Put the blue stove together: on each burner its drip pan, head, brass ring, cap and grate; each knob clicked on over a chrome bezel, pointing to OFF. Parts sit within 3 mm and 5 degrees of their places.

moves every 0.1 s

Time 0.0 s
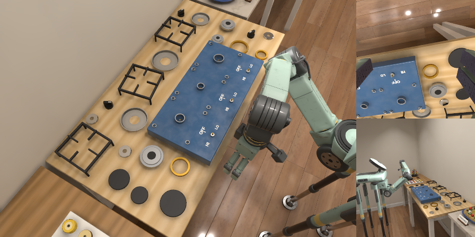C560 R547680321500600500435500424120e587661391

hold
R500497500
R500490500e500491500
R500483500e500482500
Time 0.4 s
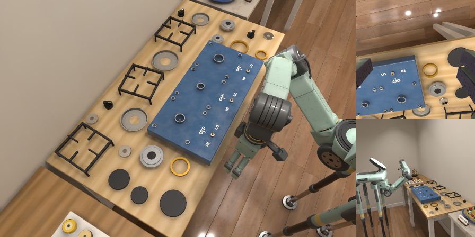C560 R547677321500600500435500424120e587659391

R500481500e500479501
R500484500e500483501
R500491500e500490501
hold
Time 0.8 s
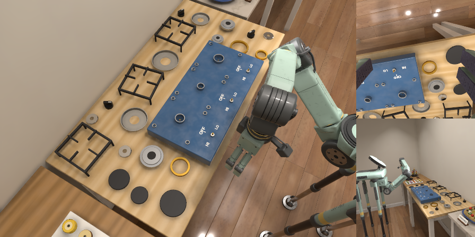C560 R548671321500600500435500424120e587652391

hold
hold
hold
B501501500
B507504498
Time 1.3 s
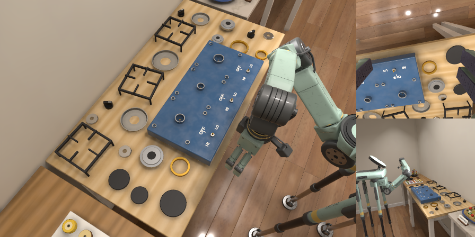C560 R547671321500600500435500424120e586652391

B516509494
B527515491
B536521488
B543525486
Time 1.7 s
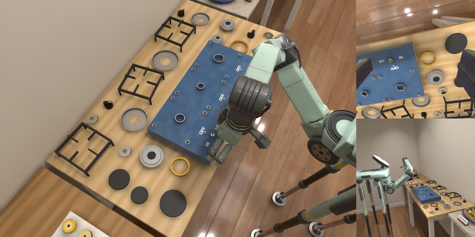C560 R534671328500600500433500426120e577652396

B550528484
B554530483
B557532481
B556532481
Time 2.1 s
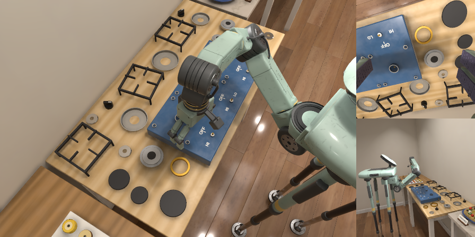C560 R508671342500600500429500430120e556652407

B555532481
B551529483
B546526485
B538522488
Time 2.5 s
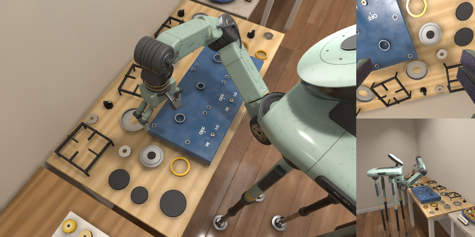C560 R485671356500600500425500434120e536652419

B530517490
B520511493
B511506496
hold
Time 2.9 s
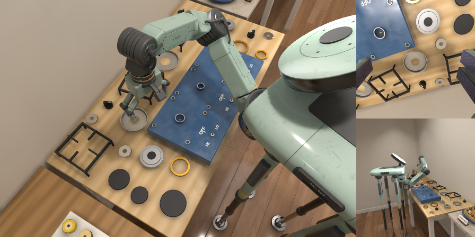C560 R477671362500600500424500435120e527652424

hold
hold
hold
hold
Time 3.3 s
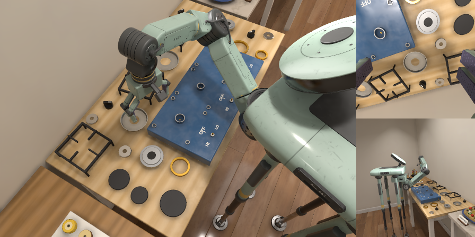C560 R478671361500600500424500435120e527652424

hold
hold
R499497501500501500460
R498496503500503500460
R494502509501511499460
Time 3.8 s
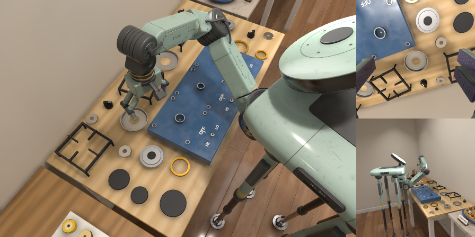C560 R477670362500600500421500438110e527652424

R488511517502519497460
R481522525502528496460
R477532530502535495460
R476536533501538494460e493519511
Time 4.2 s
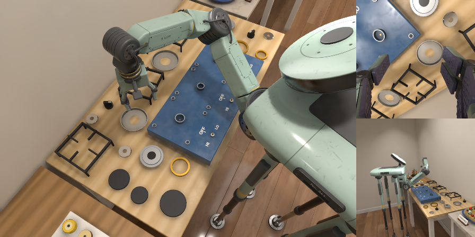C560 R469681374508600501402508480074e529652426

R475537533501539494460e491523512
R475538533500538494460
R476536532499538495460
R475537533498539495465
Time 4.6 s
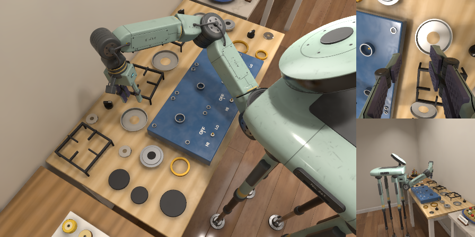C560 R458698388516598493409518537038e526661430

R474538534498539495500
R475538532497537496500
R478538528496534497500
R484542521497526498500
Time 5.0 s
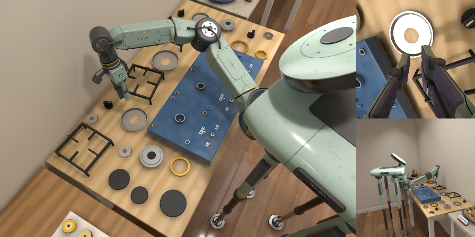C560 R447715402516596479443527577017e525669434

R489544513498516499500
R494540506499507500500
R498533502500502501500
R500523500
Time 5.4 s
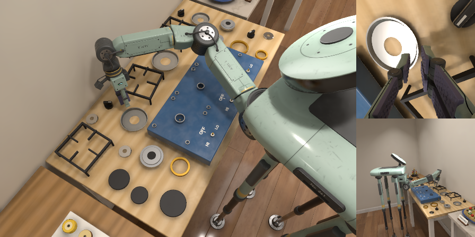C560 R445732404514596476451528583017e524678438

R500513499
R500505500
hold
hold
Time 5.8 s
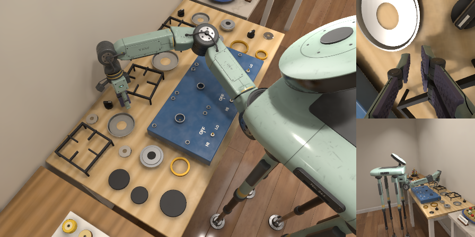C560 R445734404514596476451528583017e525679439

hold
R499497499
R497494498500501500500
R490494495500503500500
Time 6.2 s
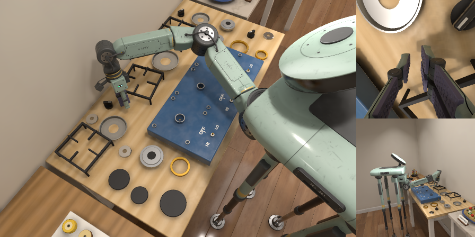C560 R444732403514596476452528583017e524679438

R483496491500504500500
R479500489501504500500
R479504489501505500500
R485506492
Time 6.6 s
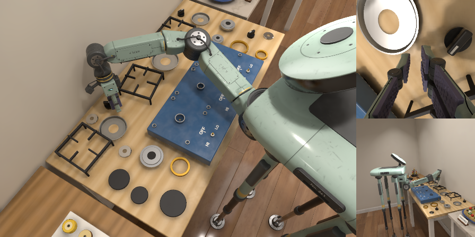C560 R436733399512596476458527586017e517679433

R491505496500502500500
hold
R499500499
hold
R500500500
R500500500
